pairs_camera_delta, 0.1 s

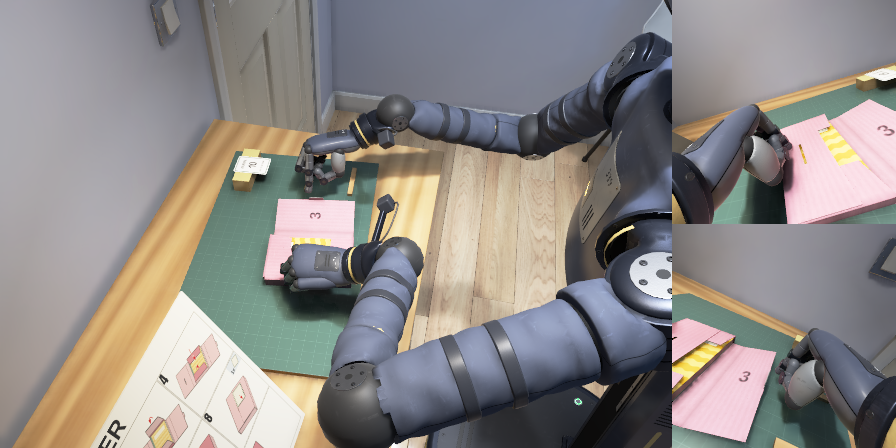R -53 -74 1193, -36 84 42, -93 -31 -19, 0, tips 21 44 80, 18 46 124, 6 43 74, -10 40 66, -22 39 60. L -65 82 1055, -33 33 88, 94 22 27, 0, tips 21 -44 80, 17 -48 124, 6 -44 75, -10 -40 66, -23 -39 60. Base. Camera 872, -1 -68 -73

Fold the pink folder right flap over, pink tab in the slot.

R: position x=-1 y=+10 z=+9 rotation rx=+0.0 ry=+0.0 rz=-0.1 thumb thumb_x=+0 thumb_y=+0 thumb_z=+1 index index_x=+0 index_y=+1 index_z=+0 middle middle_x=+0 middle_y=+0 middle_z=+0 ring ring_x=+0 ring_y=+0 ring_z=+0 little little_x=+0 little_y=+0 little_z=+0 | L: position x=+0 y=+5 z=+4 rotation rx=-0.3 ry=+0.3 rz=-0.4 thumb thumb_x=+0 thumb_y=+0 thumb_z=+0 index index_x=+0 index_y=+1 index_z=+0 middle middle_x=+0 middle_y=+0 middle_z=+0 ring ring_x=+0 ring_y=+0 ring_z=+0 little little_x=+0 little_y=+0 little_z=+0 | base forward=+0 left=+0 turn_left=+0.0
